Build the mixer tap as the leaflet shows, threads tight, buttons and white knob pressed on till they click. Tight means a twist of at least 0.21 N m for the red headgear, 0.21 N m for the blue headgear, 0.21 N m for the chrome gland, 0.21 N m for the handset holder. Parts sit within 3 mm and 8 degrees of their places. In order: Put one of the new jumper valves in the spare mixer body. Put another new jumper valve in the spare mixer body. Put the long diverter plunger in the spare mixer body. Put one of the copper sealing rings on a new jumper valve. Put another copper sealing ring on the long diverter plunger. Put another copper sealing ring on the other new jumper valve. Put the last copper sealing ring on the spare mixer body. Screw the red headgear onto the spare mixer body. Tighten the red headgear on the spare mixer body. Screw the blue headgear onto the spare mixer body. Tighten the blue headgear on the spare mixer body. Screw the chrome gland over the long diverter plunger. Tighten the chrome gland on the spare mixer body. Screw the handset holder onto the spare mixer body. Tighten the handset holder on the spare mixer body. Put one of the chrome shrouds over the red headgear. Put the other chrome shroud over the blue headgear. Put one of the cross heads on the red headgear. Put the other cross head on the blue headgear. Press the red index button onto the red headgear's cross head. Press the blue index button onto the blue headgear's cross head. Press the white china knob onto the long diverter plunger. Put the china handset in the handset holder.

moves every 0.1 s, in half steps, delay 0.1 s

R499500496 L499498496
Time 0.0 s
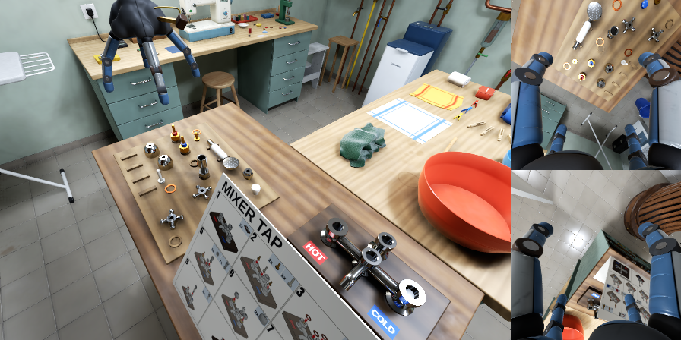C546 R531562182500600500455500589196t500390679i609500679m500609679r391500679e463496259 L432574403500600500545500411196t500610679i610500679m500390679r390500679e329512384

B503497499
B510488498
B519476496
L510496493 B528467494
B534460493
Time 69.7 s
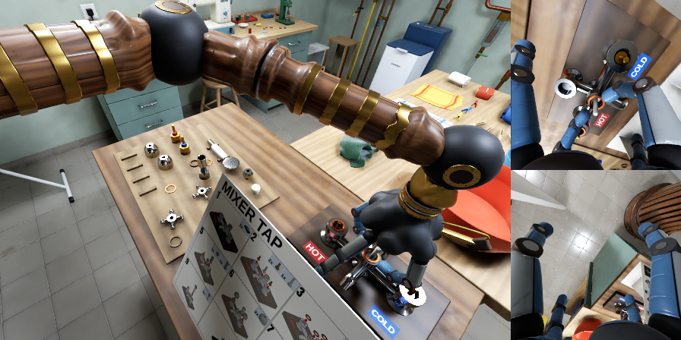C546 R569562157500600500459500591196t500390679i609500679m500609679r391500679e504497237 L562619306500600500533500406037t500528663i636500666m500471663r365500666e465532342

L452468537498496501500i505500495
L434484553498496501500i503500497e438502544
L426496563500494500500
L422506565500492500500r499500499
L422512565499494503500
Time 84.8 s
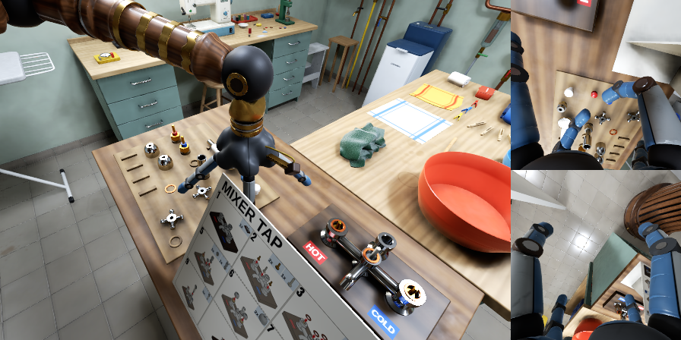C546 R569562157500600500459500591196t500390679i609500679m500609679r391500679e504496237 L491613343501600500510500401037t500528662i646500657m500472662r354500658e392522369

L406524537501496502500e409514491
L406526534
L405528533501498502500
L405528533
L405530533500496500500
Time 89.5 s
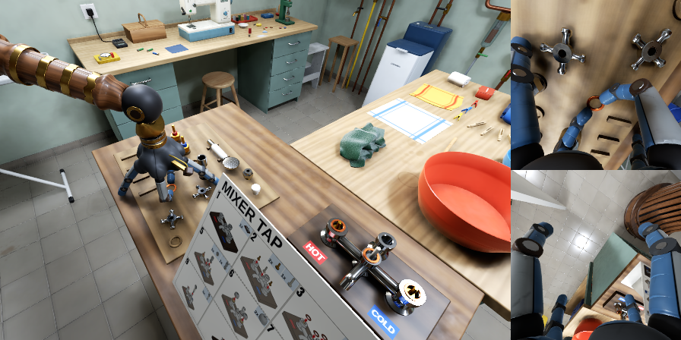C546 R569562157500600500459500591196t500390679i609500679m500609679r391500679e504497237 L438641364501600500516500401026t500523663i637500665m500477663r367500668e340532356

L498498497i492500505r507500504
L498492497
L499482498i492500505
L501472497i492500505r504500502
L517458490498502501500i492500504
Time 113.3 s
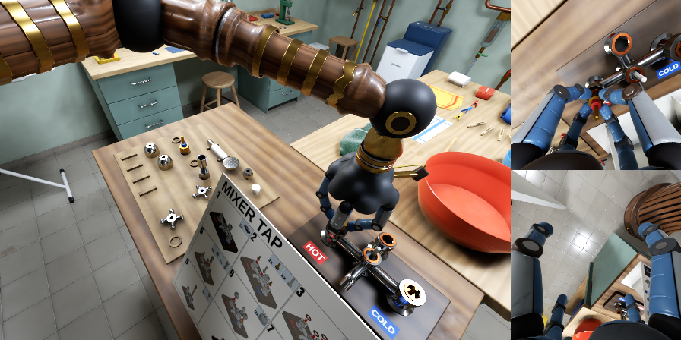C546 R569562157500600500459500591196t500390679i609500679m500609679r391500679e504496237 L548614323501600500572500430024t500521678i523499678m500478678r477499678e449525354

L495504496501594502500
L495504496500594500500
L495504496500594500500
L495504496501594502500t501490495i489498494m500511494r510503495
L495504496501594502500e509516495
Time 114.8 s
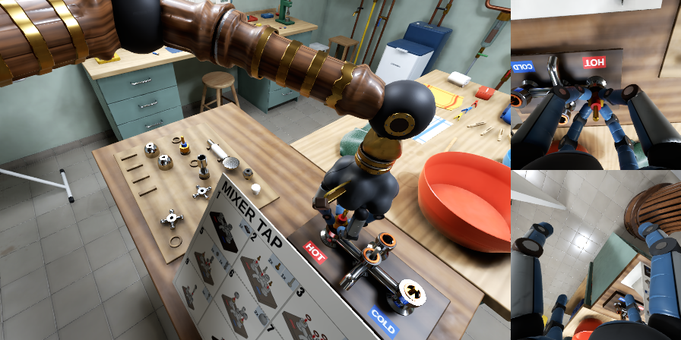C546 R569562157500600500459500591196t500390679i609500679m500609679r391500679e504497237 L548615323501600500402500520024t500521678i523498678m499477679r477498677e449525354

Lt501491496m502513494r510502496
hold
hold
L499498498500500500500
hold
Lt501491495m502515492
hold
L498498497t501491495m502514493
Lt501491495m502513494
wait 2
Lt501491495m503514493r510502496
hold
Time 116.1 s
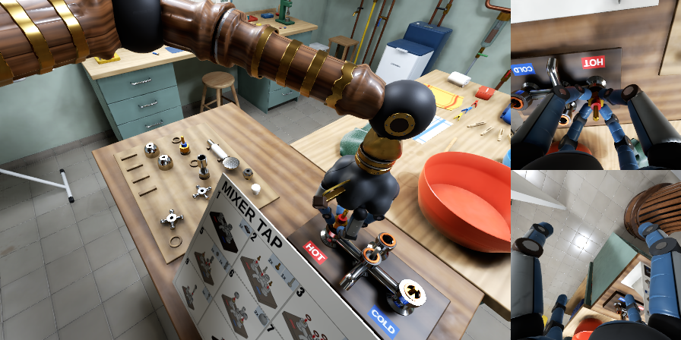C546 R569562157500600500459500591196t500390679i609500679m500609679r391500679e504497237 L548615323501600501402500522024t500521678i523498678m500477679r476498678e449525354

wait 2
L498500497500498500500t501493496i491500495m502511494r508501496
L498504497498490501500t500497499i496500498m501504498r503500499
L498504497498458501500t500501500i501500500m500499500r499500500
L498504497500424500500m500499500r499501500
L501504497500410500500t500502500i502499500m500498500r498501500
L499502498500408500500t500503500i502499500m500498500r498501500
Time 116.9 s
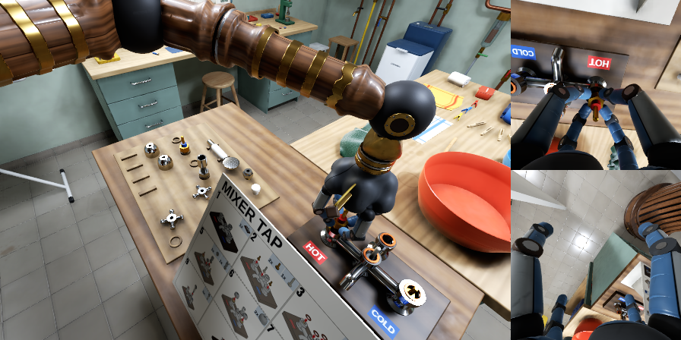C546 R569562157500600500459500591196t500390679i609500679m500609679r391500679e504497237 L548615323500600500401500490027t500522678i524498679m500475679r475497678e449525354

L498498497500410500500t500504500i504500500m500496500r496501500
L498498497500410500500t500504500i503500500r498500500
L498498497500410500500t500502500
L499498498500410500500t500502500i501501500m500499500r501501500
L499498498500410500500r500501500
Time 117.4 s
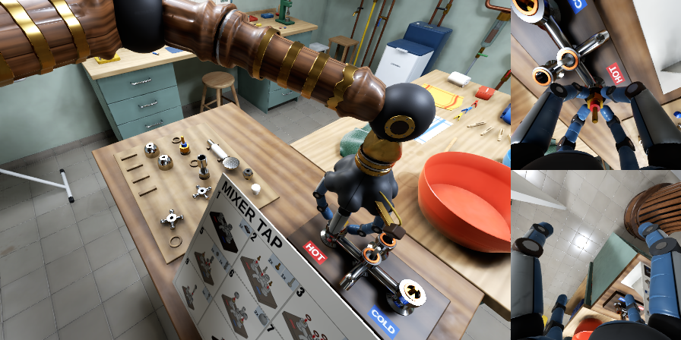C546 R569562157500600500459500591196t500390679i609500679m500609679r391500679e504497237 L548616323500600500445500416036t500527678i528498678m500472679r471498678e450525354

L498498497500408500500i501502500r499502500
L498498497502408499500t500501501e507510496
L501498497502410499500
L499498498500410500500
L498498497500410500500
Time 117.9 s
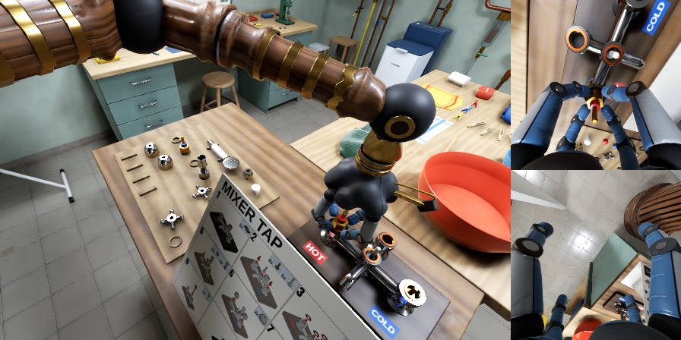C546 R569562157500600500459500591196t500390679i609500679m500609679r391500679e503497237 L548616323500600500530500405038t500529679i529500678m500471679r471500678e450525354

L498498497502410499500
L498498497502410499500
L499498498500410500500
L499498498500410500500
L499496498500410500500
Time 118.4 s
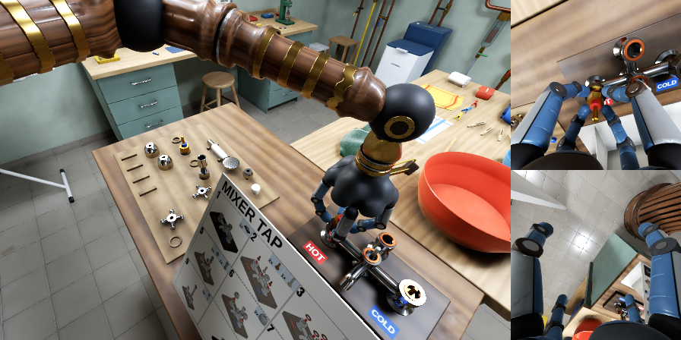C546 R569562157500600500459500591196t500390679i609500679m500609679r391500679e504497237 L548616323500600500593500463038t500529679i529500678m500471679r471500678e450524354

L500496496500410500500
L500498496502408499500
L498500497502408499500e506508499
L498498497500410500500
L499498498500410500500
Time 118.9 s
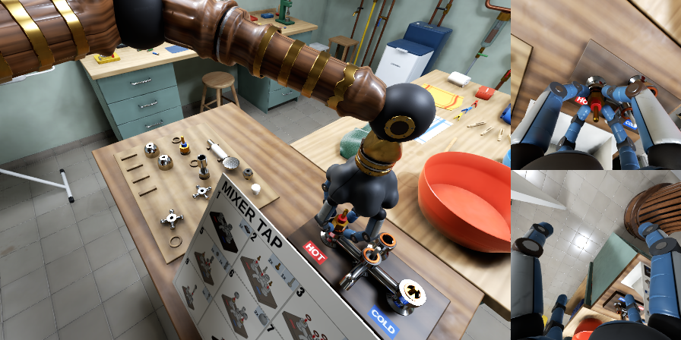C546 R569562157500600500459500591196t500390679i609500679m500609679r391500679e504497237 L548616323500600500591500541038t500529679i529500678m500471679r471500678e450524354

L499498498500410500500
L500498496500410500500
L500498496500410500500
L498498497500410500500
L499498498500410500500
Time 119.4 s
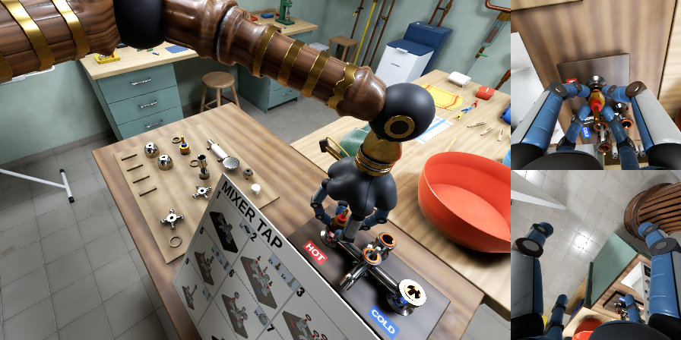C546 R569562157500600500459500591196t500390679i609500679m500609679r391500679e504497237 L548616323500600500517500599038t500529679i529500678m500471679r471500678e450523353

L499498498500408500500
L498498497501408502500e509510495
L498498497501410502500
L499498498500416500500
L499498498500450500500
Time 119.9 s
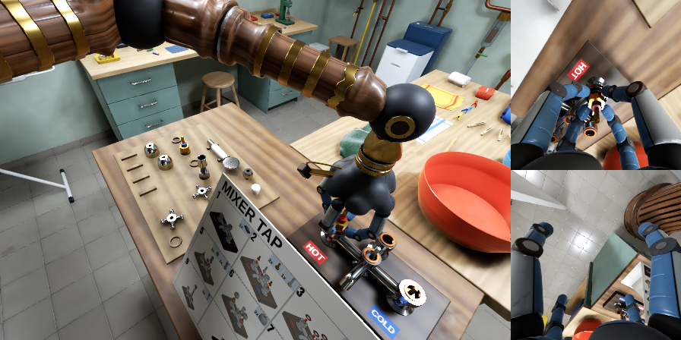C546 R569562157500600500459500591196t500390679i609500679m500609679r391500679e503497237 L548616323499600500434500575038t500529679i529500678m500471679r471500678e450523353

L498498497500484500500
hold
hold
L499498498
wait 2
L496498498
hold
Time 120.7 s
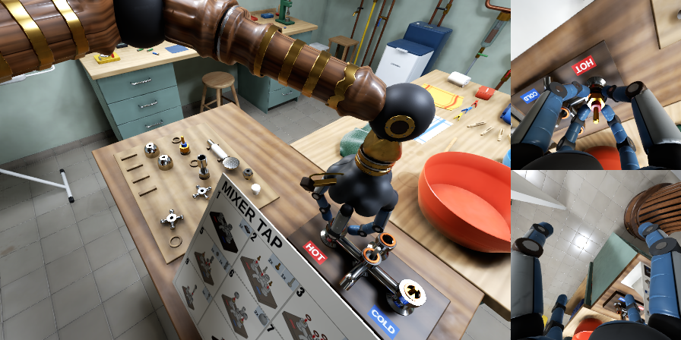C546 R569562157500600500459500591196t500390679i609500679m500609679r391500679e503497237 L548616323500600500419500558038t500529679i529500678m500471679r471500678e450523353

L499498498
hold
hold
L498498497502502499500t500494500i496500501m500505500r504500501
L498498497502504499500
L498498497500508500500t500494500i495500500m500505500r505500500
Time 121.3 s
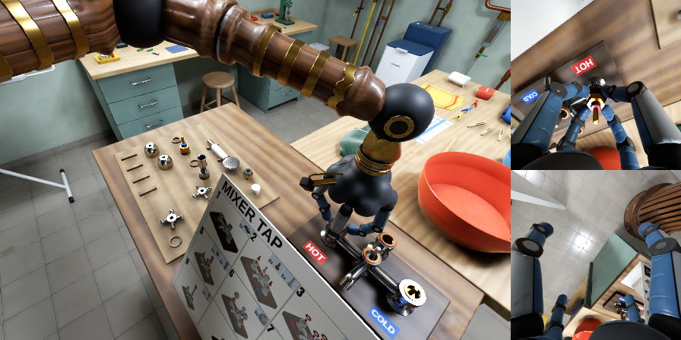C546 R569562157500600500459500591196t500390679i609500679m500609679r391500679e503497237 L548616323500600500419500559036t500528679i528500679m500472679r471500679e450523353

L499498498500516500500t500494500i494500500m500506500r506500500
L499498498500544500500t500499500i494500500m500503500r506500500
L498498497500576500500t500498499i498500499m500503499r502500499
L498500497500588500500t500494497i493501496m500508496r507499496
L498500497500590500500t500490495i489501493m500513493r512499493
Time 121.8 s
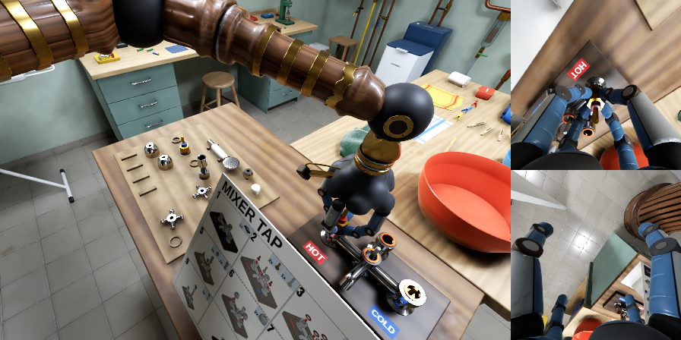C546 R569562157500600500459500591196t500390679i609500679m500609679r391500679e503497237 L548616323500600500438500578027t500522680i523500680m500476680r476500680e450523354

L498498497500590500500t500489494i486501492m501515492r515499492
L498498497500590500500i487501493
L498496497500590500500t500490495m501514493r514498493
L497496495502590499500
L497496495502590499500
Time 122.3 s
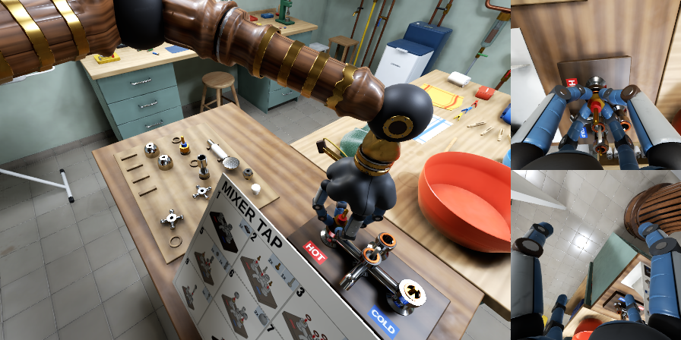C546 R569562157500600500459500591196t500390679i609500679m500609679r391500679e503497237 L548616323500600500529500596024t500521679i522499679m500478679r477501679e450523354

L497496495501590502500
L497496495501590502500
L497496495500590500500
L497496495500590500500
L495496496500590500500
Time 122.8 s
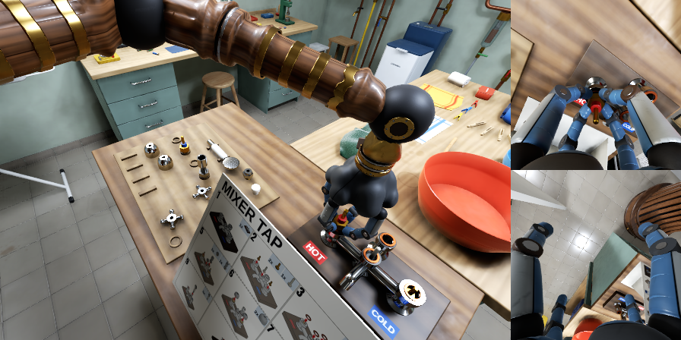C546 R569562157500600500459500591196t500390679i609500679m500609679r391500679e503497237 L548616323500600501592500539024t500521679i522500679m500478679r477501679e450523354

L495496496500590500500
L495496496500590500500
L495496496500590500500
L496496498501592502500i487501493m498513493r512497493
L496496498501592502500
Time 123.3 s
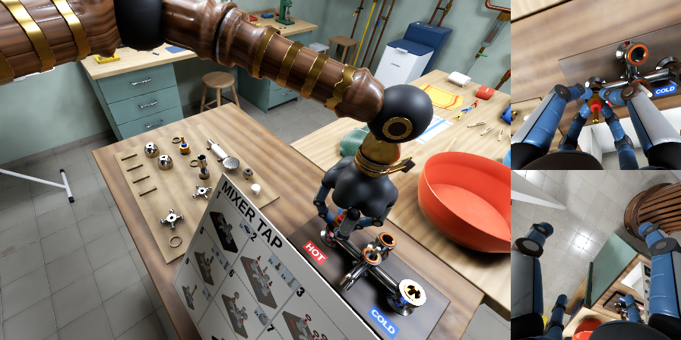C546 R569562157500600500459500591196t500390679i609500679m500609679r391500679e503497237 L548616323501600500589499454024t500522679i523500679m501478679r477501679e450524354

L496496498500590500500e507516496
L496496498500588500500
L496496498500590500500
L496496498501590502500
L496496498501590502500
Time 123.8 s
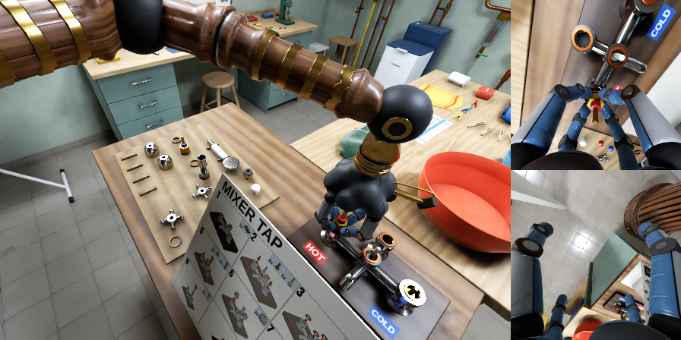C546 R569562157500600500459500591196t500390679i609500679m500609679r391500679e503497237 L548616323501600500520500402024t500521679i523500679m501478679r477500678e449525354

L496496498500590500500
L497496499500590500500
L497496499501590502500i486501493m497514493r512499494
L497496499501590502500
L497496499500590500500
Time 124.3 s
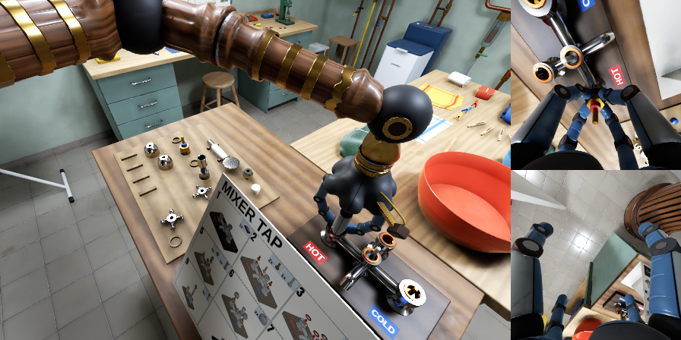C546 R569562157500600500459500591196t500390679i609500679m500609679r391500679e503497237 L548616323500600500437500422024t500521679i523500679m501477679r477500678e450525354

L497496499500590500500
L497496499502590499500
L497496499502590499500
L499496498500584500500
L499496498501550502500
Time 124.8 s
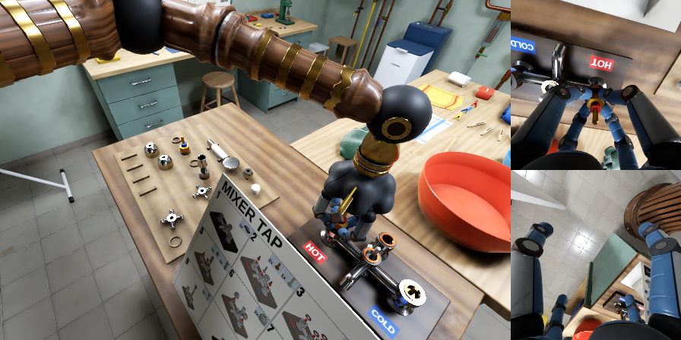C546 R569562157500600500459500591196t500390679i609500679m500609679r391500679e503497237 L548617323500600500400500499024t500521679i523499679m501477679r477500678e449525354

hold
L499496498500502500500
hold
hold
L499496498502498499500t500493496i490502495m498511494r509499495
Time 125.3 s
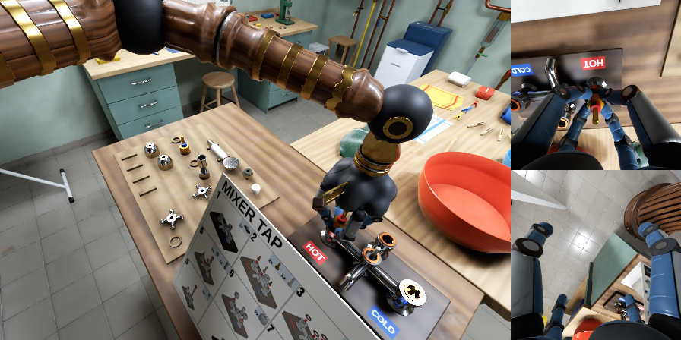C546 R569562157500600500459500591196t500390679i609500679m500609679r391500679e503497237 L548617323500600499402500521024t500521679i523499679m500477679r477500678e450525354

L498496497502490499500t500498499i497501499m499504499r503500499
L499496498500456500500t500501500i501500500m500499500r499500500
L499496498500424500500t500501500i501500500m500499500r499500500
L498498497500412500500t500502500i501500500m499498500r498500500
L498498497500410500500i502500500m499498500r497500500e507508496
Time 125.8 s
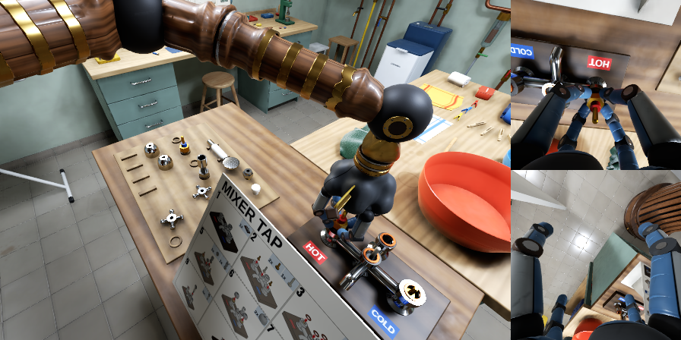C546 R569562157500600500459500591196t500390679i609500679m500609679r391500679e504497237 L548616323500600500401500489028t500523679i525500679m501475680r476500679e450525354

L499498498500408500500t500506499i505500499m499495499r494500500
L499498498500408500500t500507499i504500500m499496499r496500500
L498498497500410500500t500505499i503500500m499497499
L498498497502410499500t500501500m499499500
L498498497502410499500
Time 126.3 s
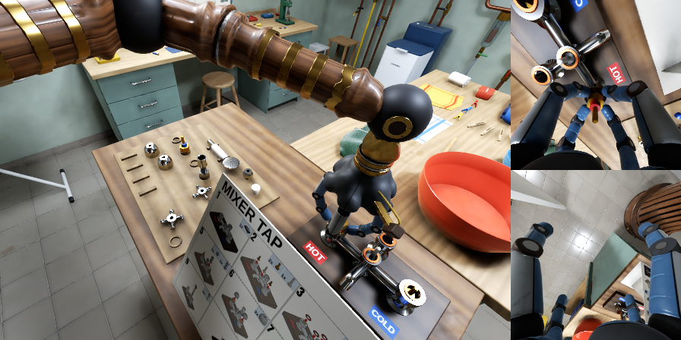C546 R569562157500600500459500591196t500390679i609500679m500609679r391500679e504497237 L548616323500600500446500416041t500530679i528500679m500470679r471500679e450525354

L500496496500410500500
L500496496500408500500m500501500e507508496
L499498498500408500500
L499498498499410498500
L499496498502410499500
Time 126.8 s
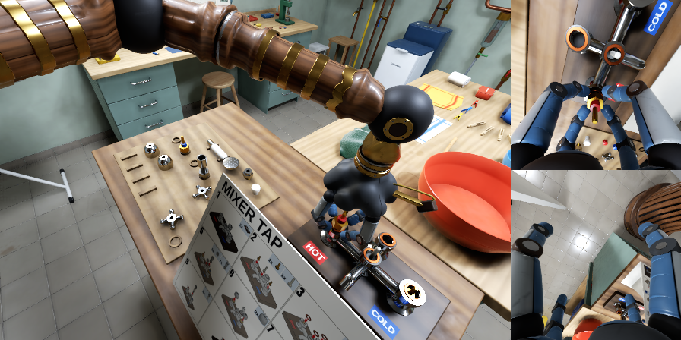C546 R569562157500600500459500591196t500390679i609500679m500609679r391500679e503497237 L548617323500600500531500405039t500530679i529500679m500471679r471500679e450525354

L498498497502410499500
L500498496500410500500
L498498497500410500500e508510498
L498498497500410500500
L498498497500408500500
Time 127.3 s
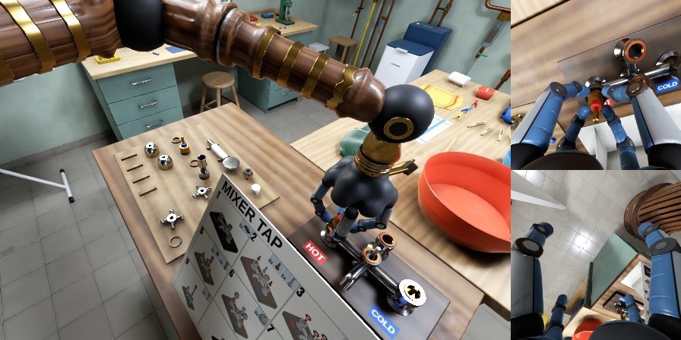C546 R569562157500600500459500591196t500390679i609500679m500609679r391500679e503497237 L548616323500600500593500464039t500530679i529500679m500471679r471500679e450524354

L499496498502408499500
L499496498502410499500
L498498497500410500500
L500498496500410500500
L500498496500410500500
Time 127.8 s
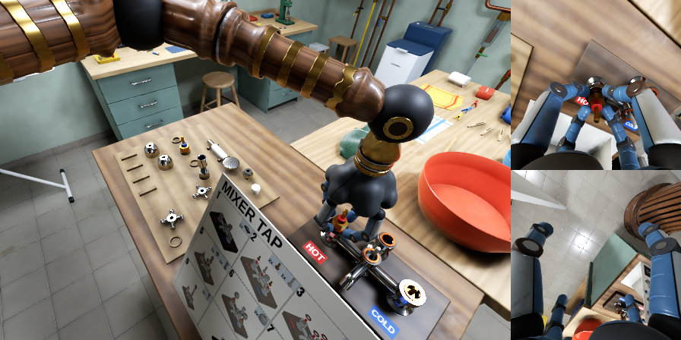C546 R569562157500600500459500591196t500390679i609500679m500609679r391500679e503497237 L548616323500600501591500542039t500530679i529500679m500471679r471500679e450524354

L498498497500410500500e508510498
L499498498500408500500
L499498498500408500500
L498498497502410499500
L498498497502410499500
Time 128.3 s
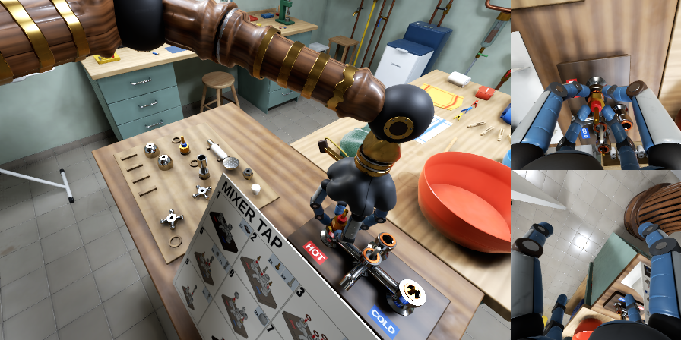C546 R569562157500600500459500591196t500390679i609500679m500609679r391500679e504497237 L548616323500600500515500599039t500530679i529500679m500471679r471500679e450524353

L499498498500410500500
L499496498500410500500
L498498497500410500500
L498498497500416500500
L499498498500448500500
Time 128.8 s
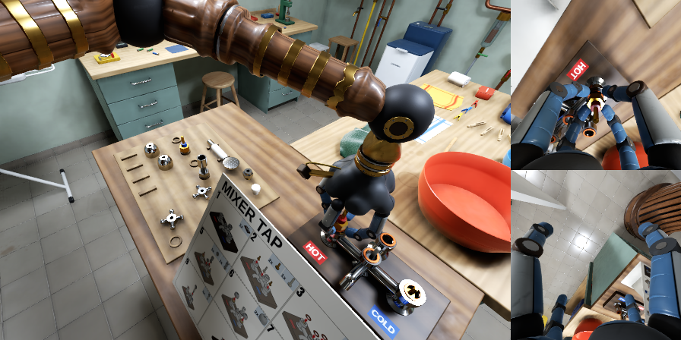C546 R569562157500600500459500591196t500390679i609500679m500609679r391500679e504497237 L548616323500600500433500575039t500530679i529500679m500471679r471500679e450522353

hold
hold
hold
L498496497500502500500t500495500i495500500m500505500r505500500
L498498497500504500500
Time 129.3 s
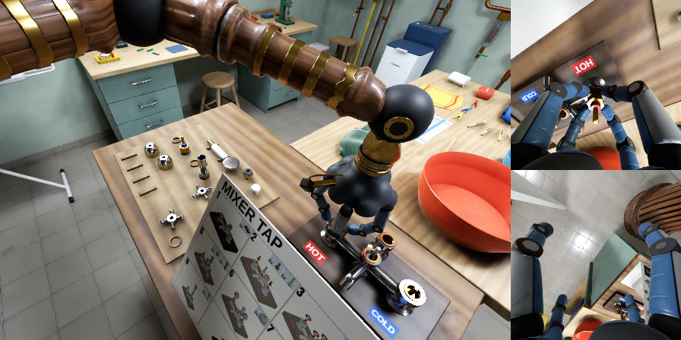C546 R569562157500600500459500591196t500390679i609500679m500609679r391500679e503497237 L548616323500600500418500558039t500529679i529500679m500471679r471500679e450522353

L499498498500508500500t500495500i495500500m500505500r505500500
L499498498500516500500t500495500i495500500m500501500r505500500
L498498497500544500500t500498500i495500500r505500500
L498498497500576500500t500501500i495500500r502500500
L500498496500588500500t500497499i496501498m501505498r505499498
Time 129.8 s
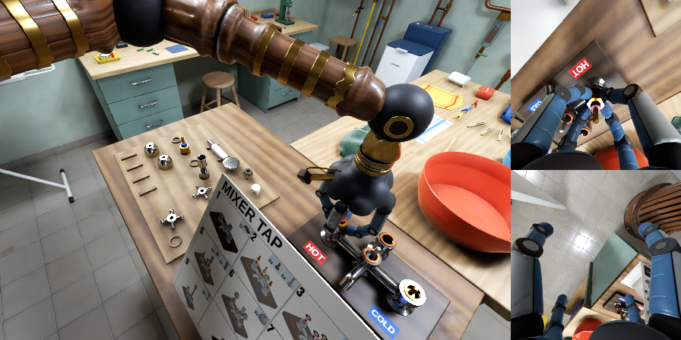C546 R569562157500600500459500591196t500390679i609500679m500609679r391500679e503497237 L548616323500600500437500577030t500523679i523499680m499474679r477501680e450522353

L500500496500590500500t500493497i491501495m501510496r510499495
L498500497502592499500t500490495i487501492m500514493r514499492
L498498497502590499500i486501492r515498492e504514500
L498498497500590500500i487501493
L498496497500590500500r514498493
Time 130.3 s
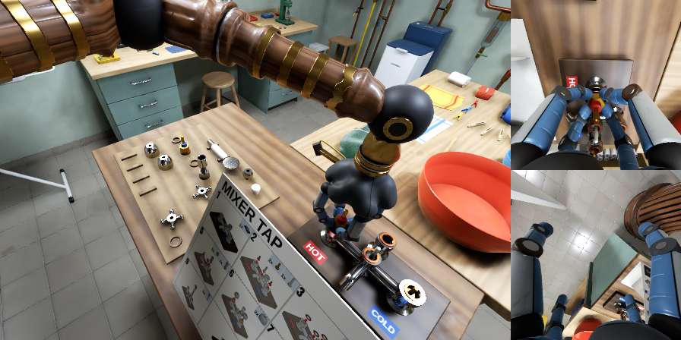C546 R569562157500600500459500591196t500390679i609500679m500609679r391500679e504497237 L548616323500600500519500598025t500522678i521499679m500477678r477502679e450524354

L500496496500590500500
L500496496500590500500t500491496
L497496495500590500500
L497496495500592500500
L498496497500592500500
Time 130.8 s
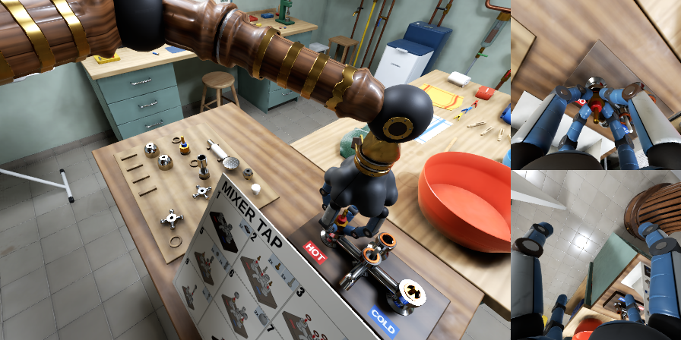C546 R569562157500600500459500591196t500390679i609500679m500609679r391500679e504497237 L548616323500600500583500555025t500522679i521499679m500478678r478502679e450524354

L497496495500590500500
L497496495500590500500
L497496495500590500500m500511495r514496493
L497496495500590500500
L498496497500590500500
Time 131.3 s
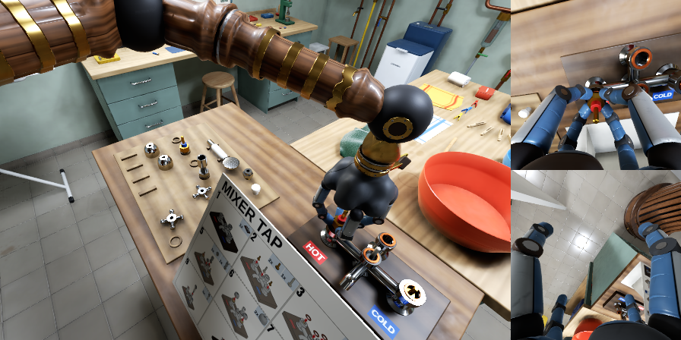C546 R569562157500600500459500591196t500390679i609500679m500609679r391500679e504497237 L548616323500600500592500462025t500522679i522500679m501477678r478502679e450524354

L496498498500590500500
L496498498500590500500
L496496498500590500500
L496496498500590500500t500491495i487501493m498512494r513498493
L496498498500590500500
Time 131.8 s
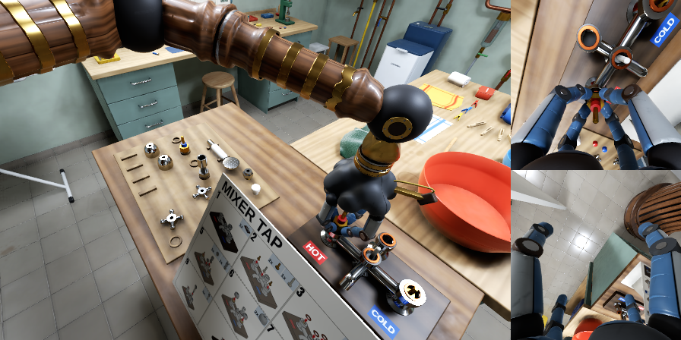C546 R569562157500600500459500591196t500390679i609500679m500609679r391500679e503497237 L548616323501600500538499407025t500522679i522499679m501477678r478501679e450524354

L496498498501590502500e509510495
L497496499501590502500
L497496499500590500500
L497496499500590500500
L497496499500590500500
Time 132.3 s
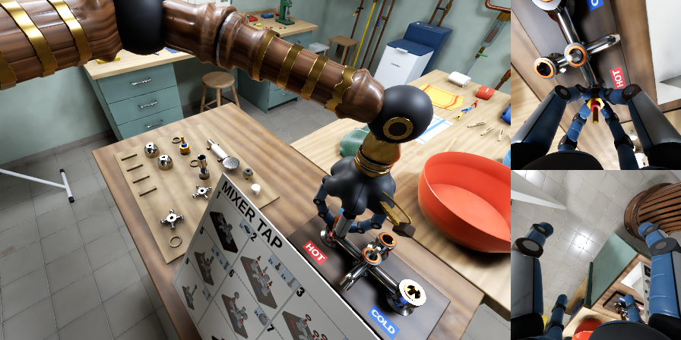C546 R569562157500600500459500591196t500390679i609500679m500609679r391500679e503497237 L548617323500600500445500417025t500522678i522499679m501477678r478501679e450525354

L497496499500592500500
L499496498500592500500
L499496498502590499500
L499496498502590499500
L499496498501584502500
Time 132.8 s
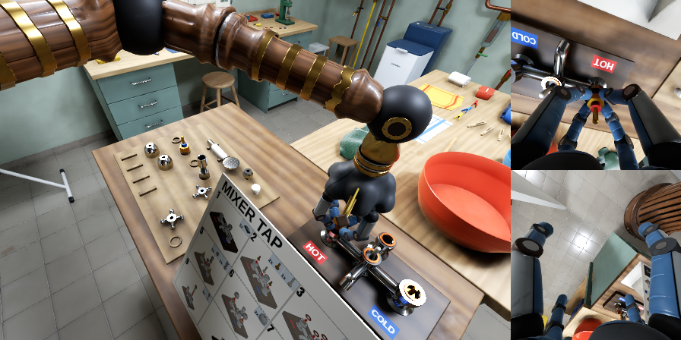C546 R569562157500600500459500591196t500390679i609500679m500609679r391500679e503497237 L548617323500600500400500490025t500522678i522499679m500477678r478502679e449526354

L499496498501550502500
L499496498500516500500
Lt501493497i489503495m498510495r511497495
Li490503496m498509496r509497496
Lt501494497i491503496m498508496
Lt501494497
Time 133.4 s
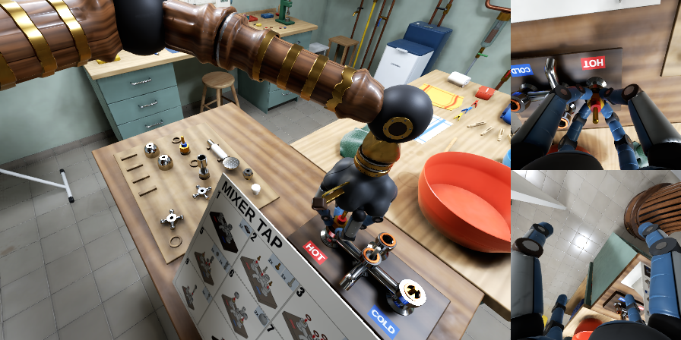C546 R569562157500600500459500591196t500390679i609500679m500609679r391500679e503497237 L548617323500600500402500522025t500522678i522499679m500477678r478501679e450526354

Lt501495497i492502496m498507496r507498496
L498498497500498500500t500498499i497501499m499502499r503499499
L498498497500490500500t500501500i501500500m500499500r499500500
L499496498502458499500t500501500m500499500r499500500
L499498498502424499500t500502500i502500500m500498500r498500500
L498498497500410500500t500502500i502500500m499498500r497500500
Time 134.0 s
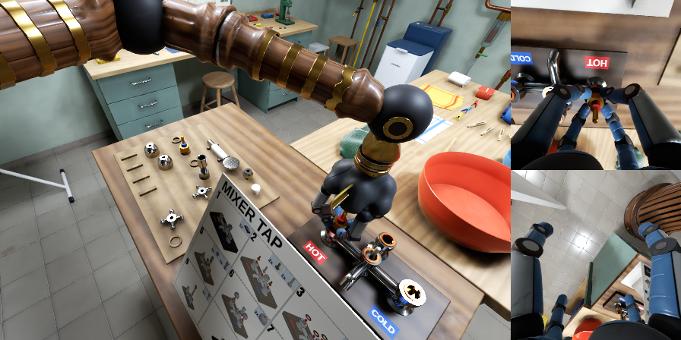C546 R569562157500600500459500591196t500390679i609500679m500609679r391500679e503497237 L548616323500600500400500498030t500524679i524499680m501475679r476501679e450525354

L498498497500410500500t500505500i506500500m499495500r494500500
Re504504500 L498498497500410500500r495499500e507510496
L500496496500408500500m500498500
L499498498500408500500i501500500r499499500
L499498498500410500500
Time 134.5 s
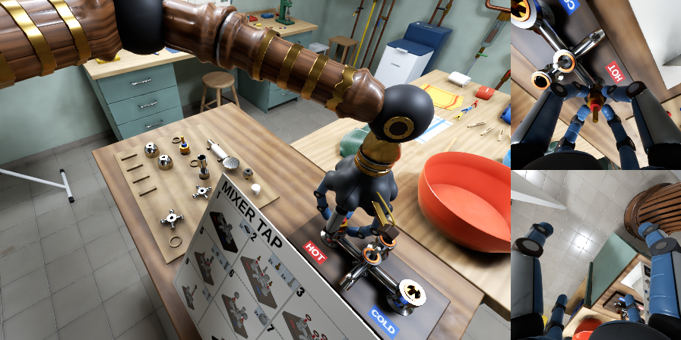C546 R569562157500600500459500591196t500390679i609500679m500609679r391500679e504497237 L548616323500600500439500421040t500529679i530499680m500470679r471501679e450525354

L498498497500410500500
L498498497500410500500i500501499
L499496498500410500500
L499496498502408499500
L498498497502408499500e505506497
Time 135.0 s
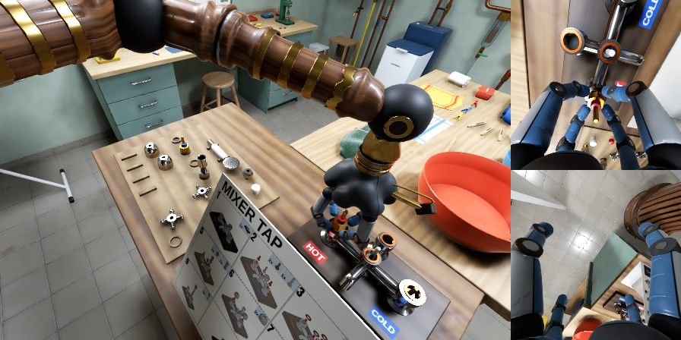C546 R569562157500600500459500591196t500390679i609500679m500609679r391500679e504497237 L548616323500600500522500403039t500529679i529500679m500470679r471500679e450525354

L500498496499410498500
L500496496499410498500
L498496497500410500500
L498498497500410500500
L499498498500410500500
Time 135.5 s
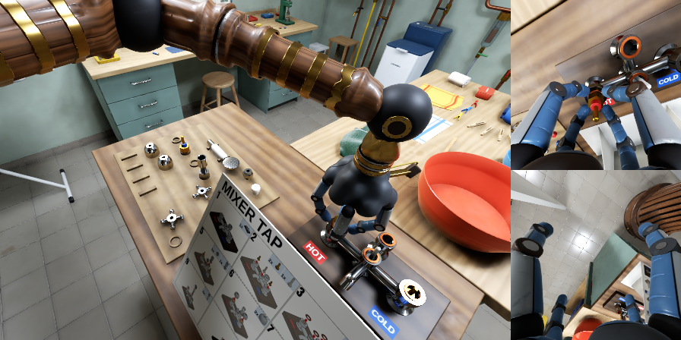C546 R569562157500600500459500591196t500390679i609500679m500609679r391500679e504497237 L548616323500600500590499456039t500529679i530500679m500470679r471500679e450524354

L499498498500410500500e510508497
L498498497500408500500
L498498497500408500500
L499496498501410502500
L498496497501410502500
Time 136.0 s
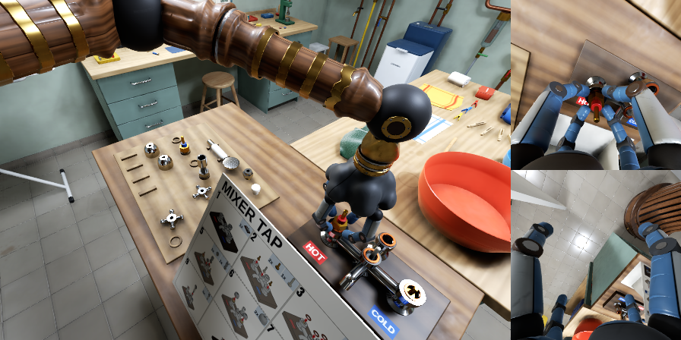C546 R569562157500600500459500591196t500390679i609500679m500609679r391500679e504497237 L548616323500600500591500542039t500529679i530500679m500470679r471500679e449524354

L500498496500410500500
L500498496500410500500e506508499
L498498497500410500500
L499498498500410500500
L499498498500408500500
